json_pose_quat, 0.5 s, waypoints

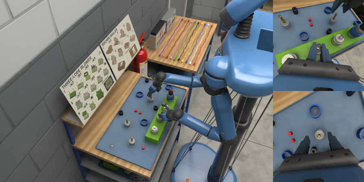R 532 -100 108, 33 -8 -94, -24 -97 0, 62. L 378 100 139, 60 -38 -71, -53 -85 0, 17. Base. Camera 41 1214 1557, 30 -63 -71, -91 -41 -2
{"right": {"position": [0.532, -0.100, 0.108], "rotation": [0.021, 0.977, -0.121, 0.174], "gripper": 0.062}, "left": {"position": [0.378, 0.100, 0.139], "rotation": [0.106, 0.887, -0.257, 0.368], "gripper": 0.017}, "base": [0.000, 0.000, 0.000]}

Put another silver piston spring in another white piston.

{"right": {"position": [0.533, -0.100, 0.108]}, "left": {"position": [0.378, 0.100, 0.128], "gripper": 0.012}}
